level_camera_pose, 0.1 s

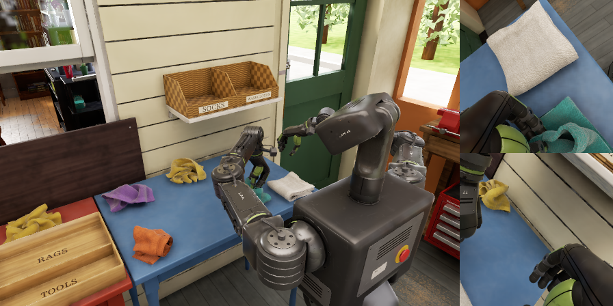R 229 611 1179, -18 98 10, -83 -20 52, 30, tips 15 24 125, 21 69 125, 4 70 125, -13 70 122, -28 72 109. L 83 695 1031, -38 87 -31, -68 -49 -55, 1, tips 15 -39 124, 23 -56 126, 4 -56 125, -13 -49 122, -28 -50 109. Base. Camera 1536, -1 46 89, 100 2 0
R557653545482598510417480552030t500500500i500500500m500500500r500500500l500500500 L521674508462587469432451445001t500500500i500500500m500500500r500500500l500500500 B500500500

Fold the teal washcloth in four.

L522675508461587469432450446000t504471486i497518492m500509496
